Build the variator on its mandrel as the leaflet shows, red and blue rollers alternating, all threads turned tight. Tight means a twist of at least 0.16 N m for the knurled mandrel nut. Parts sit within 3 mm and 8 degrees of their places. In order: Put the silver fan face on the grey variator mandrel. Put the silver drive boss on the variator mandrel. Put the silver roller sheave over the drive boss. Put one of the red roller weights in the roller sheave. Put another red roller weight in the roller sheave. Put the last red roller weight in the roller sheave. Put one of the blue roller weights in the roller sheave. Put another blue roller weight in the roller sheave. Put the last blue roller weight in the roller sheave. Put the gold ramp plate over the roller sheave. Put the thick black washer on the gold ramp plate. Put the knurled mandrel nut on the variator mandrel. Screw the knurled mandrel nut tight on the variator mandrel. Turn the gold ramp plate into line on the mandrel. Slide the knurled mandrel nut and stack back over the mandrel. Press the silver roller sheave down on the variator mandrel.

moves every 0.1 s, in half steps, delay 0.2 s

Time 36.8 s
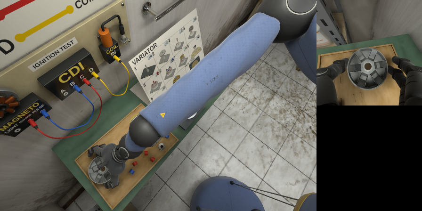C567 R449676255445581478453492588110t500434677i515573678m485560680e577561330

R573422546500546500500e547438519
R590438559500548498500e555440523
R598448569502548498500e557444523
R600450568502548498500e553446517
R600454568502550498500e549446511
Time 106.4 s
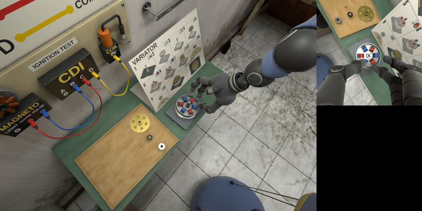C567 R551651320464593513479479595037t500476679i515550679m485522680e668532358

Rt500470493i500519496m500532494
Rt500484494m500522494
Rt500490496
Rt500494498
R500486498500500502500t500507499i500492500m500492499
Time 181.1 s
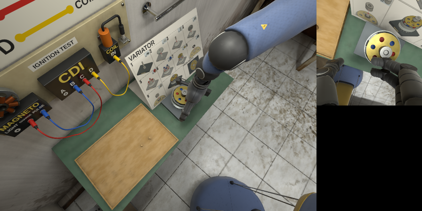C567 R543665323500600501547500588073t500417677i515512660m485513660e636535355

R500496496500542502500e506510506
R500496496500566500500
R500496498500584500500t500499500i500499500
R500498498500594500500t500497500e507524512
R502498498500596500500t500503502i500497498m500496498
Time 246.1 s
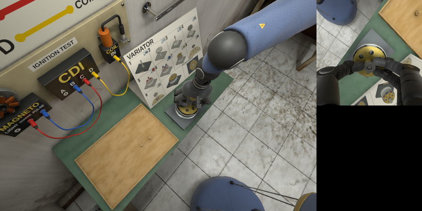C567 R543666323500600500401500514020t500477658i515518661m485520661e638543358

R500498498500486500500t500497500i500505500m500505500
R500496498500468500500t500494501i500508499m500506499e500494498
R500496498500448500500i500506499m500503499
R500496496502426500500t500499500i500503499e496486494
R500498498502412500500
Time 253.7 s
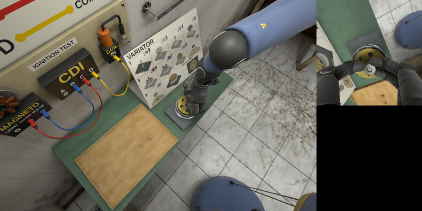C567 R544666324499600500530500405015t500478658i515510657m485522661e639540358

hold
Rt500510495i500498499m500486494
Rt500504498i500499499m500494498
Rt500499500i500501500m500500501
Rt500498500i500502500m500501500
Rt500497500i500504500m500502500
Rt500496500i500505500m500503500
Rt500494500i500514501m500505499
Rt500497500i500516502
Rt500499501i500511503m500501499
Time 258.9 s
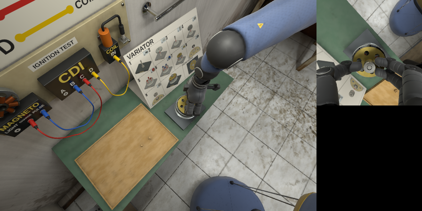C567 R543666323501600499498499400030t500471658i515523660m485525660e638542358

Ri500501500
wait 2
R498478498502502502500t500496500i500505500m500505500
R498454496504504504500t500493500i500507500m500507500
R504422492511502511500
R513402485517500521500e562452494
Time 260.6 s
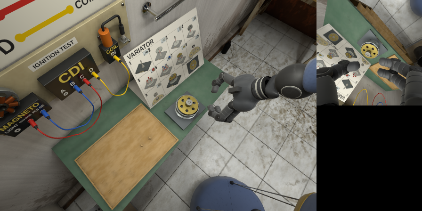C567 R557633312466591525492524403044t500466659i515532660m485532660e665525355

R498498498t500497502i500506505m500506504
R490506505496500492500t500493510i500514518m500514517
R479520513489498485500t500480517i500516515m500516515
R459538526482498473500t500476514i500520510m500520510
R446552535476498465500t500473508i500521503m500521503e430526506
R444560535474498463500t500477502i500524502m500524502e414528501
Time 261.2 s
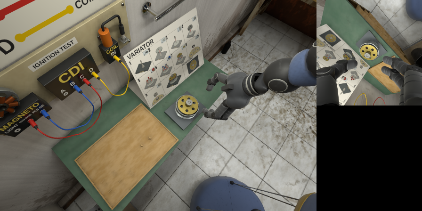C567 R554637314473594520494519402073t500452672i515547675m485547675e662526356

R452558531478498467500i500518501e414532499
R469554520487500481500t500492499m500510500e438534502
R486548507494500492500t500497500e468530506
R500536500t500499500
R502522498m500501500
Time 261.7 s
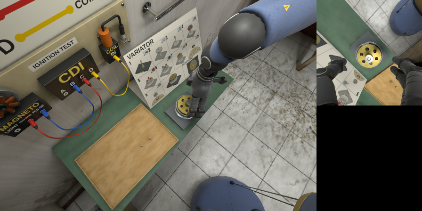C567 R543653323500600500498500400127t500425676i515574678m485573678e641534356

R500510496
hold
hold
hold
hold
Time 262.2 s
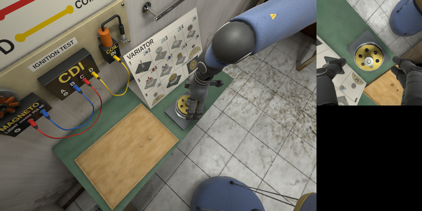C567 R543658322500600500499500400128t500424677i515574678m485575678e639537356

R502510498
R500522498
R500532498
R500532498
R502532498
R502532498
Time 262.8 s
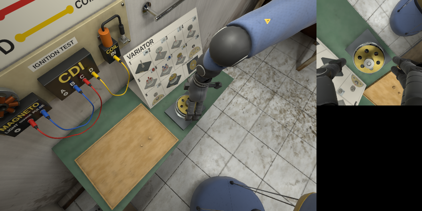C567 R543663323500600500498500400128t500424677i515574678m485575678e638540357

R500526498
R500518498e492510500
R502508496
R502500496
hold
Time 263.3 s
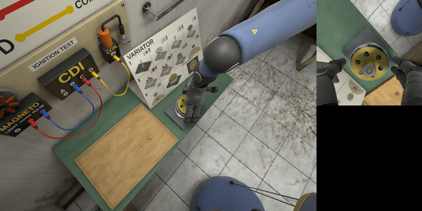C567 R543671323500600500498500400128t500424677i515574678m485575678e636544358

hold
Rt500509500i500492500m500491500
Rt500513500i500488500m500487500
Ri500488500m500487500
Rt500507500i500495500m500494500
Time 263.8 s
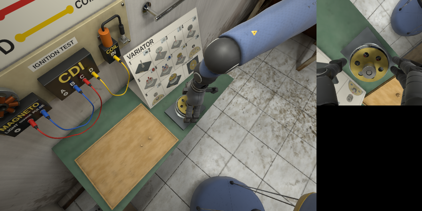C567 R543671323500600500498500400120t500428677i515571678m485570678e636544358

Rt500492500i500495500m500496500
Rt500495500i500499500
Rt500500501i500496501m500495501
Rt500505501m500495501
Rt500507501i500492500m500491500
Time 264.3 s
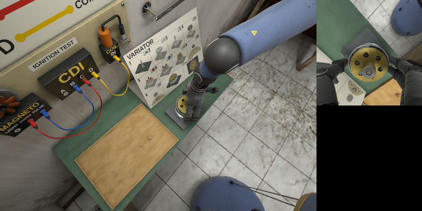C567 R543671323500600500498500400110t500430677i515562678m485562678e636544358

Rt500507500
hold
Rm500492500
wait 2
R500496498500504500500
R500496498500506500500
R500498500500506500500
R500498500502506500500
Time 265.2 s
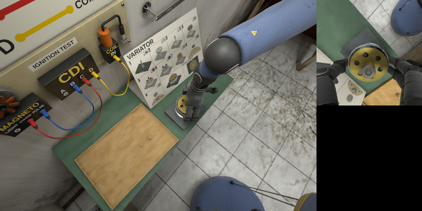C567 R543671322500600500497500400104t500433677i515559678m485560678e636544358

R500496498502506500500
R500496498500506500500
hold
hold
hold
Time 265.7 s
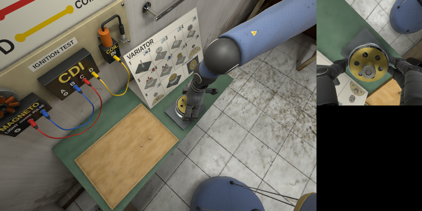C567 R543671322500600500492500400104t500433677i515559678m485560678e636545359

Rt500503500i500497500m500496500
Rt500501500i500500501m500500501
Rt500498500i500502500m500502500
Rt500497500i500503500m500503500
R500498498t500496500i500503500m500503500
Rt500493500i500508500m500508500
Rt500490500i500513500m500513500
Rt500493500
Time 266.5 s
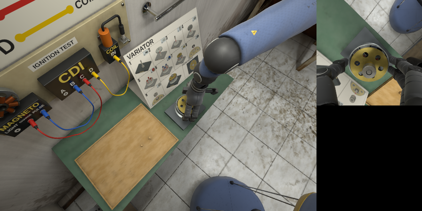C567 R543671323500600500492500400110t500430677i515563678m485563678e636545359

Rt500497500
hold
Rt500501500
hold
hold
hold
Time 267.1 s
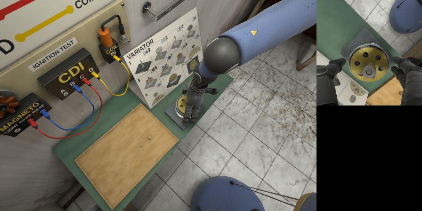C567 R543671323500600500492500400130t500423677i515575679m485575678e636545359

R502476498
R502448498
R504414496506500508500e532456492
R507390490513500515500e554442491
R531386474522500527500e584446495
R554396459526500535500e604456498
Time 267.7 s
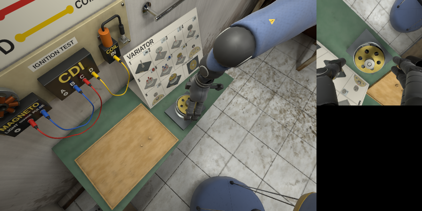C567 R543658323496600503491503400130t500423677i515575679m485575678e640539358

R561418454524500535500e596468499
R554440459520500527500e572478498
R538462470513500517500e548486497
R521478481509500510500
R509488489
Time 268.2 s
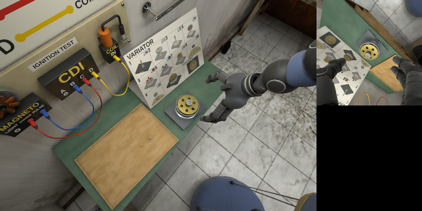C567 R556635313469592523488520403130t500423677i515575679m485576678e662527356

hold
hold
hold
hold
hold
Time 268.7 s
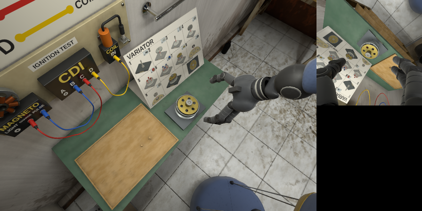C567 R557634312466591526487523403130t500423677i515575679m485576678e665525355

hold
hold
hold
hold
hold
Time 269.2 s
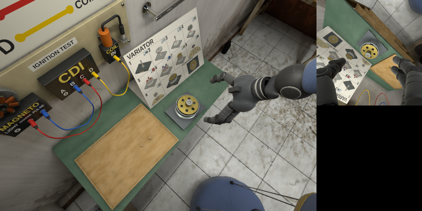C567 R557634312466591525487522403130t500423677i515575679m485576678e665525355

done
